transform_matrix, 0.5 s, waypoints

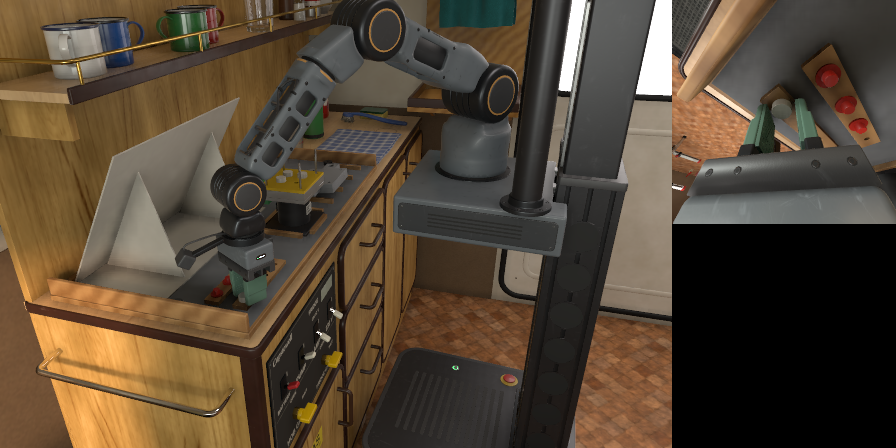R 362 444 833, 0 0 -100, 89 -45 0, 29. Base. Camera -80 1121 1341, 34 -83 -44, -93 -37 -2
matrix: 0.450 0.893 -0.002 0.362 0.893 -0.450 0.003 0.444 0.002 -0.003 -1.000 0.833; gripper: 0.029
base: 0.000 0.000 0.000

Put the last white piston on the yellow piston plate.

matrix: 0.450 0.893 -0.002 0.363 0.893 -0.450 0.003 0.444 0.002 -0.003 -1.000 0.834; gripper: 0.017
base: 0.000 0.000 0.001
